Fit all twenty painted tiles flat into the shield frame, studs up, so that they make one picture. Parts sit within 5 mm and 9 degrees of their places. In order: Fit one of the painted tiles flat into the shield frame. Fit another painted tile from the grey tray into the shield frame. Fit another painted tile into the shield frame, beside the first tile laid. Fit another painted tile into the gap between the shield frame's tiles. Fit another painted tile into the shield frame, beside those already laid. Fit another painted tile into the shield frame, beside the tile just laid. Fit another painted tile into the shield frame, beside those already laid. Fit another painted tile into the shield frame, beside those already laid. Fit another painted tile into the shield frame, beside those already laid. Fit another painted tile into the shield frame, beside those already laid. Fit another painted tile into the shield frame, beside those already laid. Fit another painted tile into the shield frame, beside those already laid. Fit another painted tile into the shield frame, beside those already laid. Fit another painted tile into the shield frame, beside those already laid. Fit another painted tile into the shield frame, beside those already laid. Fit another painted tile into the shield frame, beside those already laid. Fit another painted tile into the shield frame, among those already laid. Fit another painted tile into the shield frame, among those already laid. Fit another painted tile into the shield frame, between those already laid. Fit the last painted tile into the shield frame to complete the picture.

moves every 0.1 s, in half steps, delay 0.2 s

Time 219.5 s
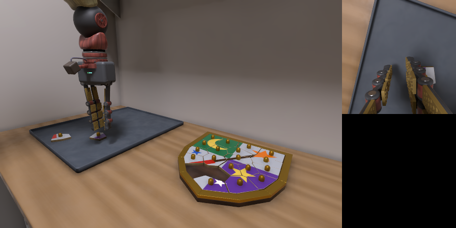C517 R441547379501600499404501527024e414385334

R381506534502468502500
R396514531502472502500
R418524525500478502500
R446526516499486504500
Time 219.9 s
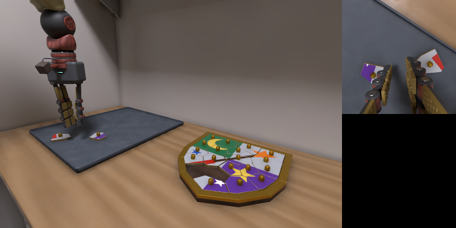C517 R416548387501600500400501505024e400386339

R472520509501492504500
R489510502
R498502500
hold
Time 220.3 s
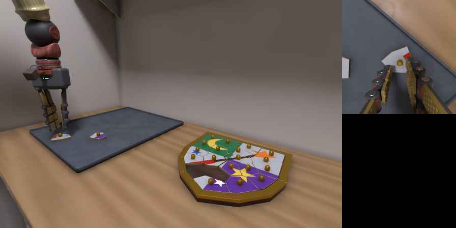C517 R406553390500600499400500495024e397389343

hold
R500498498500500500500
hold
R500502498
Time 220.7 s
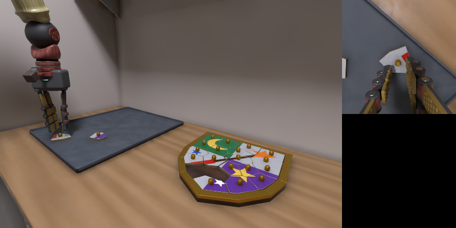C517 R405553390500600500400500495024e397389344

R500508498
R500516498
R502518498
R503514496
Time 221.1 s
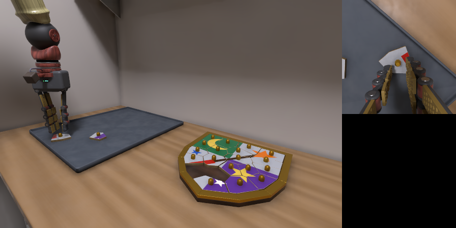C517 R405554390500600500400500495024e397390344

R501508496500500500476
hold
R500500498
hold
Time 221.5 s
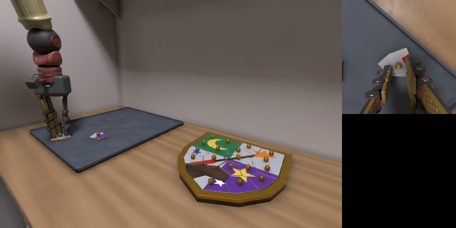C517 R405558390500600500400500495024e397393346

hold
hold
hold
hold
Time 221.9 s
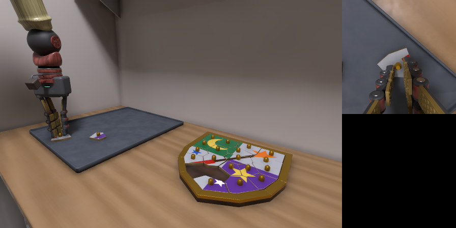C517 R405558390500600500400500495012e397393347

hold
hold
R501494496
R501488496
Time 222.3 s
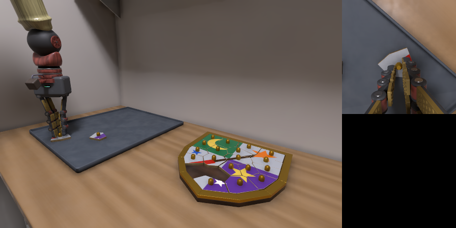C517 R405558390500600500400500495011e397393346

R503480496
R518462491500508500500
R538448483500518500500
R570450467500534500500
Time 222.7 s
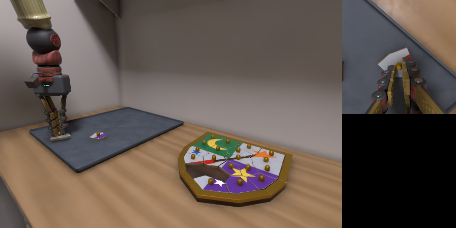C517 R406556390500600500400500495010e398390344

R597464454500548500500
R616482447500556500500
R623492444498560500500
R625496443498562498500
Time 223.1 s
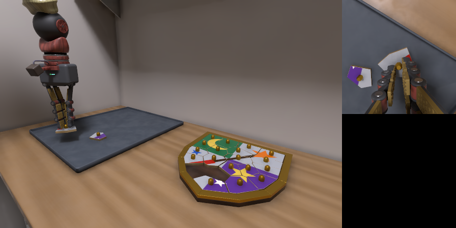C517 R421547383499600501402499522010e408385336

R625496443498562498500
R624498441498562498500
R626498441498562498500
R625498443499564496500
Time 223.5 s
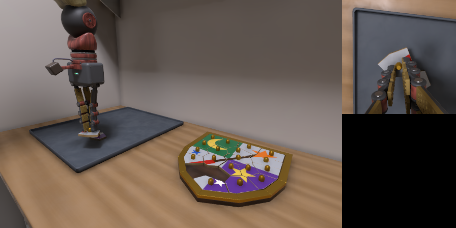C517 R446547372499600501420498560010e422385329

R625498443498564498500
R625498443498562498500
R625498445498562498500
R625498445498562498500
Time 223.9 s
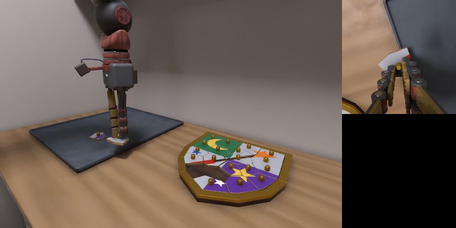C517 R471547361499600501454499589010e436387321

R623500443498562498500
R621502446498560498500
R614508449498558498500
R594518459498548498500
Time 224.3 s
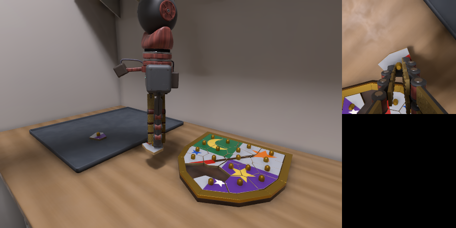C517 R497547349499600501495499600010e449392314

R569528469498536498500
R540526481498522498500
R518516489499512496500
R505504497
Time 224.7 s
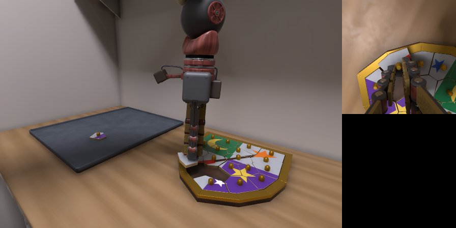C517 R514551342499600500524500597010e457398311

hold
hold
hold
hold
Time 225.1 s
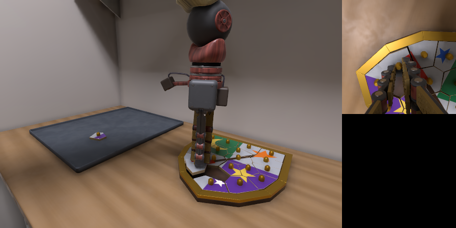C517 R516553341500600500529500596010e459400311

hold
R498498500
R498500498
R498504498500502500500
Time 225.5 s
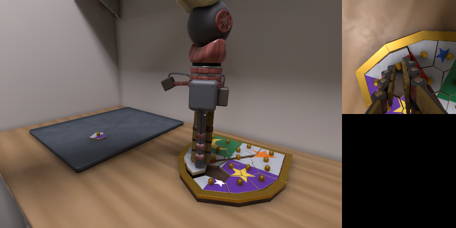C517 R517554341500600500529500596010e459401311

R498508498
R498508500
R498506500
R498504500
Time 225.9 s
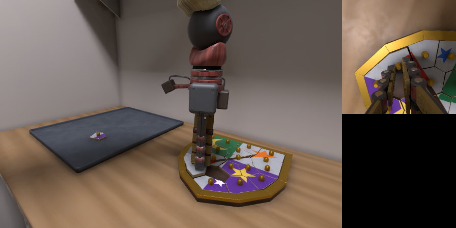C517 R517556341500600500530500596010e460402311

R496502499
R496500499
hold
hold
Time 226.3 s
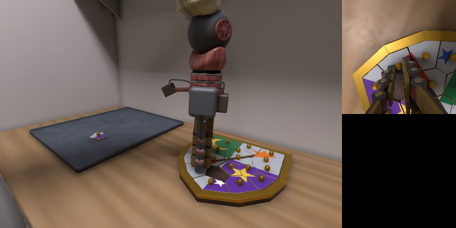C517 R517557341500600500530500596010e460403312

hold
R496498499500500500513
hold
hold
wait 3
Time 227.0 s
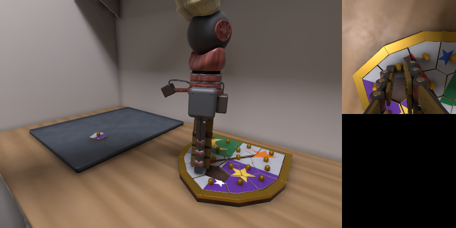C517 R516557341500600500530500596022e460403312

hold
R498490500
R496480501500498500500
R484460507500494500500
R468446518500488500500
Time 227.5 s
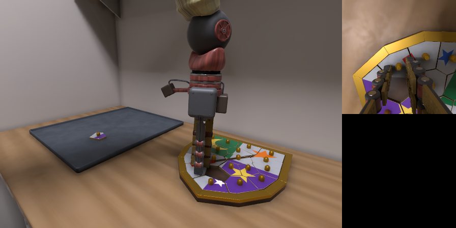C517 R516557341500600500530500596024e460402312

R437450539500478500500
R410464556500468500500
R389482568500462500500
R386492574500460500500
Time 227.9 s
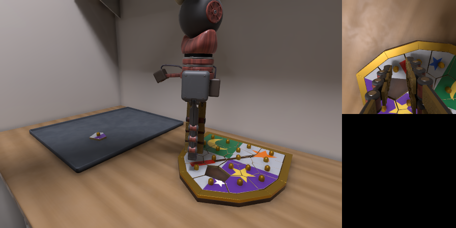C517 R511549345500600500521500598024e454396313

R384498573500458502500
R384498573502458502500
R382498573502458502500
R382498573502458502500
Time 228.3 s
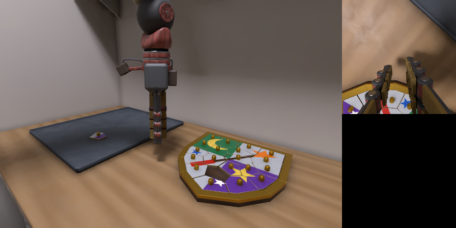C517 R485546361501600499490501599024e438390323

R384496573500458502500
R384498573500458502500
R386502572502458502500
R393510567502460502500
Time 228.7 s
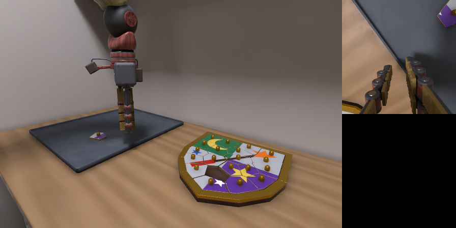C517 R462547376501600499462501592024e426388332

R412520554502468502500
R435528542502476502500
R463526523502486502500
R484516511
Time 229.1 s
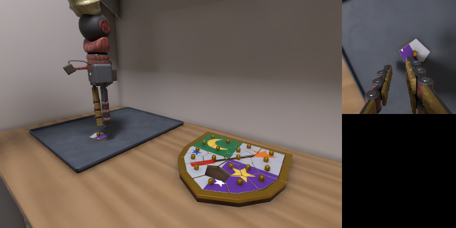C517 R442550389501600499440501580024e416391341

R494506501502498502500
hold
R500498498
hold
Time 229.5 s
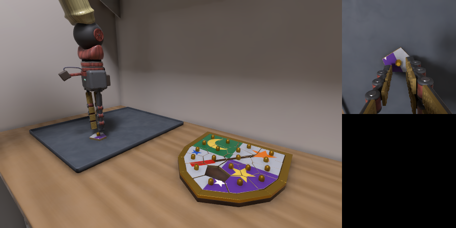C517 R438553392500600499436500577024e415393343

hold
hold
hold
R503498494
hold
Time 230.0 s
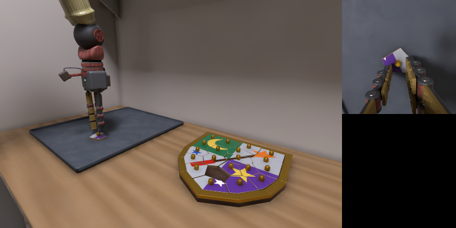C517 R438553392500600500436500577024e416393343

hold
hold
R500502498500498500500
R500508500
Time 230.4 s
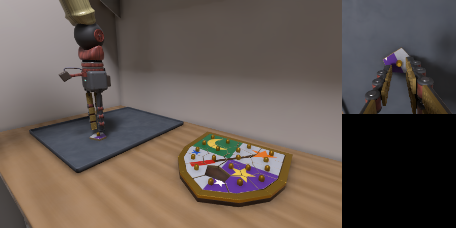C517 R438553392500600500436500577024e416393343

R500514498500496500500
R502516498
R500514498
R500510498502500500476
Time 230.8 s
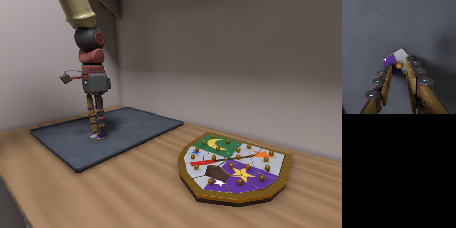C517 R438556392500600499434500575024e417395344

hold
hold
hold
hold
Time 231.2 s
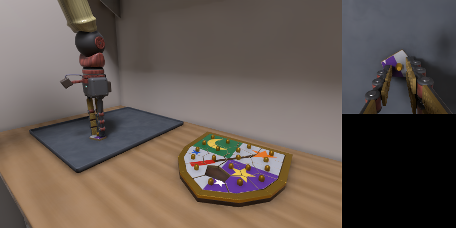C517 R438558392500600500434500575022e417397345

hold
hold
hold
hold
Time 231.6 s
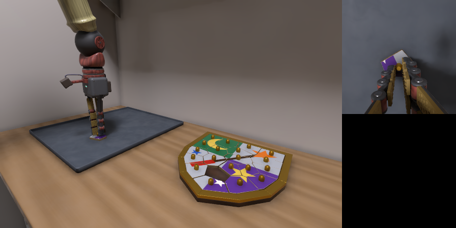C517 R438558392500600500434500575011e417397345

hold
R500496498
R500490498
R503480496
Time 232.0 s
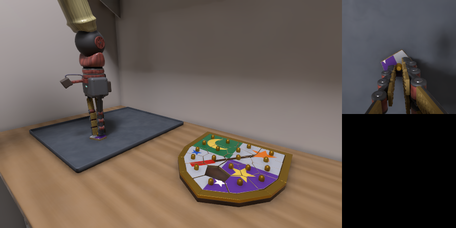C517 R438558392500600500434500575010e417397345

R514462489
R533448478500502500500
R563450461500506500500
R588464444500508500500
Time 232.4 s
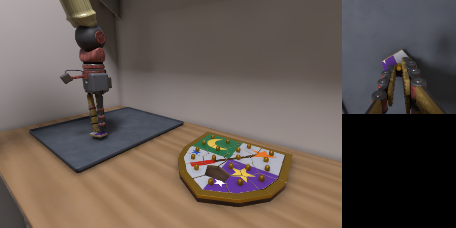C517 R441552390500600500435500576010e417392341

R607482433498508500500
R613492430498508500500
R613498430498508498500
R613498430498508498500
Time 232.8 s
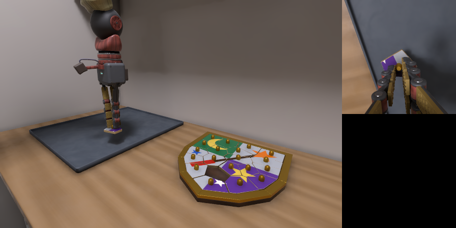C517 R461547378499600500439499579010e428389332

R613496430498508498500
R613496430498508498500
R613498430498508498500
R611500430498508498500
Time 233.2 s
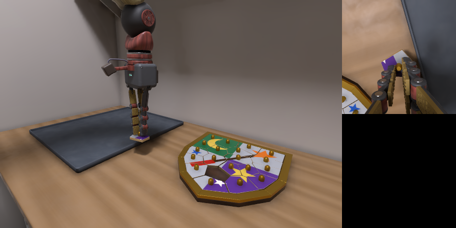C517 R484547365499600501443499582010e440391324

R613498432500508498500
R611498432498508498500
R609502434498508498500
R602508438498506498500
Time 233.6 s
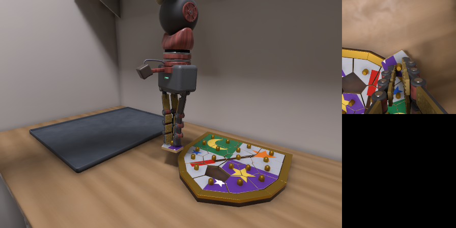C517 R505547352499600501448499585010e449394317

R583520449498506498500
R563526461
R535524476
R514514489500502498500
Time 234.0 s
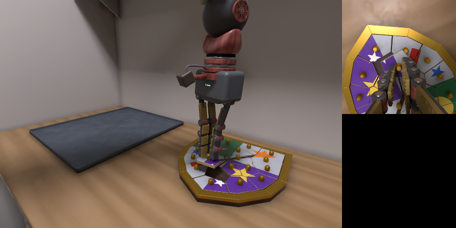C517 R525551340499600500452499588010e462403310

R503504496
hold
hold
hold
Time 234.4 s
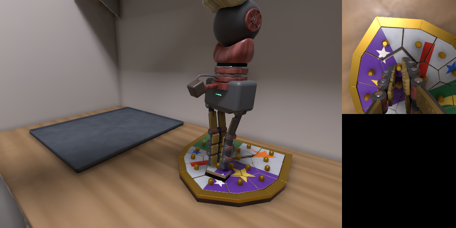C517 R528554339500600500453500588010e464405309

hold
R496496499
R494496501
hold
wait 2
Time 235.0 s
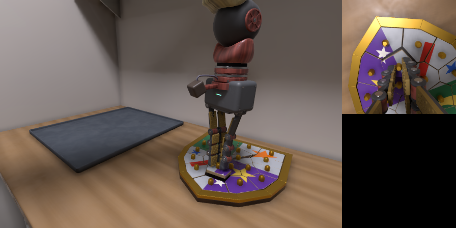C517 R528554339500600500453500588010e464405309

R498498498
R498502498500498498500
R498506498
R496508499
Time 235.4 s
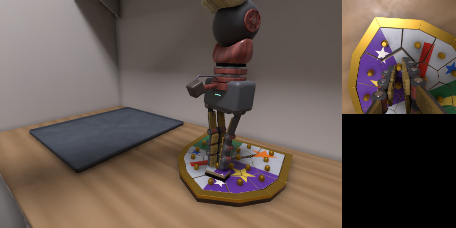C517 R528554339500600500452500588010e464405309

R496508499500500500500
R496508499
R498506500
R498504500
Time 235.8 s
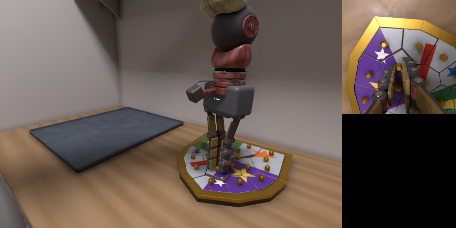C517 R527556339500600500452500588010e465407310

hold
hold
R498496500
hold
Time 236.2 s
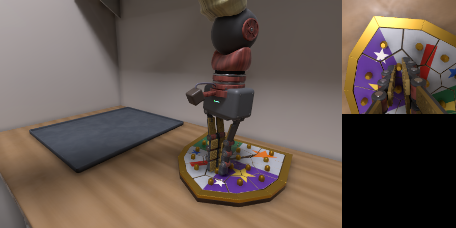C517 R527557339500600500452500588010e465407310

hold
hold
R496496499500500500514
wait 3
R498496498
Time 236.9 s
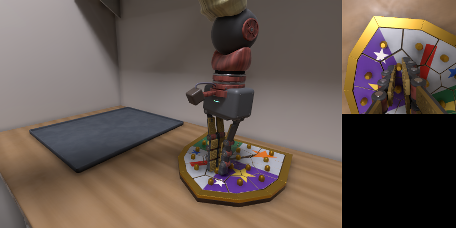C517 R527557339500600500452500588010e465407310

hold
hold
R498494500
R498488500500500500540
